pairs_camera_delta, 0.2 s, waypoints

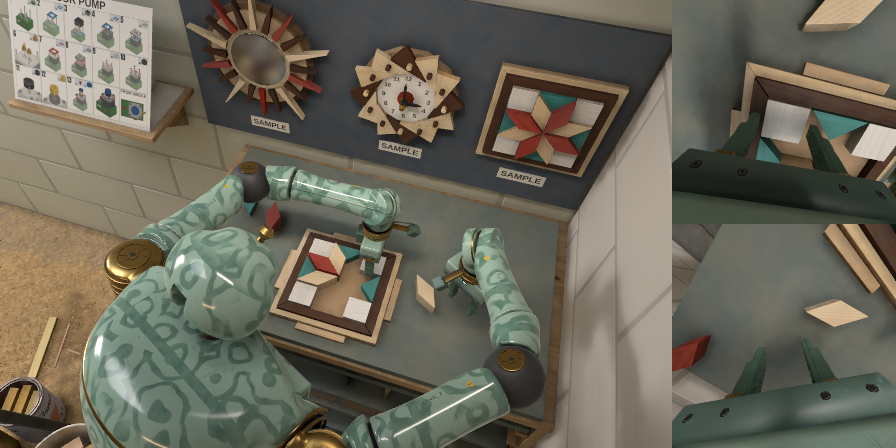R 285 175 1164, -1 62 79, -60 -63 49, 47. L 92 89 1282, -1 61 79, -30 75 -58, 64. Base. Camera 1136, 1 -61 -79

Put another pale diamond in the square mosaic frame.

R: position x=-1 y=+0 z=+0 | L: position x=-12 y=-19 z=-3 rotation rx=-0.5 ry=+0.4 rz=+0.2 | base forward=+0 left=+0 turn_left=+0.0
